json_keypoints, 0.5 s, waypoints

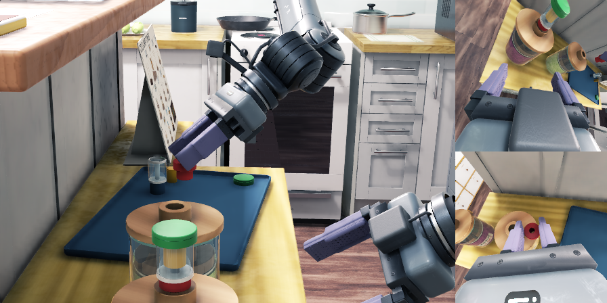R 408 -21 229, 74 27 -62, 34 -94 0, 33. L 234 281 183, 79 -22 -57, 5 -91 41, 94. Base. Camera 320 908 516, 3 -96 -29, -100 -3 1
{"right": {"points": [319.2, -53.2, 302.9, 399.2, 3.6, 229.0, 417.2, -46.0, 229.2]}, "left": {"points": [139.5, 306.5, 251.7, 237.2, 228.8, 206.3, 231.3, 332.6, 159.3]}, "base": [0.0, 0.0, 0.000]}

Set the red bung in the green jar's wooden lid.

{"right": {"points": [331.1, 0.2, 289.9, 405.9, 63.0, 216.0, 427.0, 19.4, 216.3]}, "left": {"points": [139.9, 306.3, 251.5, 237.6, 228.5, 206.1, 231.7, 332.2, 159.0]}, "base": [-0.1, -0.6, 0.000]}
